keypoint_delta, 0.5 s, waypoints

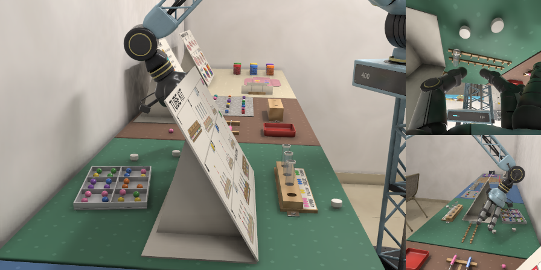R 4 319 1181, 55 83 7, -13 0 99, 28, tips 0 -26 176, 30 125 157, 0 25 178, -30 116 164. Base. Camera 402, 0 27 96, 100 -1 0

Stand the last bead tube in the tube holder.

R525527459497500480519491490t500499500m500500500r500508494 B500500500
